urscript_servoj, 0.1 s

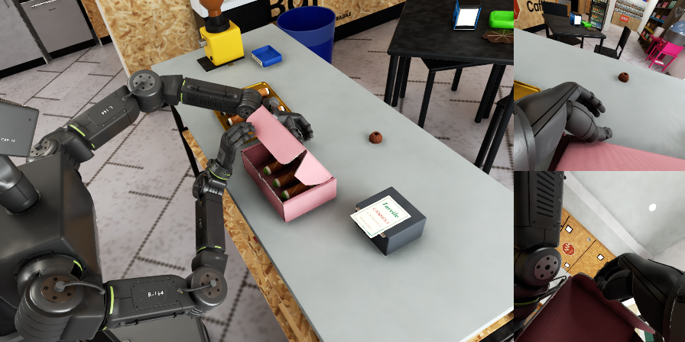R joints 50 0 -73 84 -88 -68 100, 572 121 176, 98 11 15, -15 -1 99, 0, tips 15 54 94, 18 57 105, 3 56 105, -10 59 102, -23 53 92. L joints 100 30 -119 64 96 -23 91, 745 147 58, 27 -74 -62, -84 -49 22, 26, tips 10 -16 105, 17 -55 105, 3 -56 105, -11 -56 102, -23 -58 91. Torso joints 611. Base. Camera 379 -653 812, 17 69 -70, 92 -36 -13
servoj([0.8730, 0.0043, -1.2704, 1.4667, -1.5359, -1.1858, 1.7423]) # right
rq_move(255) # right
set_thumb([0.015, 0.054, 0.094]) # right
set_index([0.018, 0.057, 0.105]) # right
set_middle([0.003, 0.056, 0.105]) # right
set_ring([-0.010, 0.059, 0.102]) # right
set_little([-0.023, 0.053, 0.092]) # right
servoj([1.7491, 0.5317, -2.0701, 1.1148, 1.6711, -0.4002, 1.5957]) # left
rq_move(171) # left
set_thumb([0.010, -0.016, 0.105]) # left
set_index([0.017, -0.055, 0.105]) # left
set_middle([0.003, -0.056, 0.105]) # left
set_ring([-0.011, -0.056, 0.102]) # left
set_little([-0.023, -0.058, 0.091]) # left
set_torso([0.611])
set_base([0.000, 0.000, 0.0000])

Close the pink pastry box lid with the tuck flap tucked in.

servoj([0.8707, 0.0003, -1.2663, 1.4643, -1.5286, -1.1858, 1.7342]) # right
set_thumb([0.014, 0.047, 0.099]) # right
set_index([0.018, 0.046, 0.102]) # right
set_middle([0.004, 0.051, 0.103]) # right
set_ring([-0.011, 0.058, 0.102]) # right
servoj([1.7556, 0.5341, -2.0921, 1.1310, 1.6336, -0.3745, 1.6422]) # left
rq_move(157) # left
set_thumb([0.005, -0.012, 0.104]) # left
set_middle([0.003, -0.056, 0.106]) # left
set_ring([-0.011, -0.055, 0.102]) # left
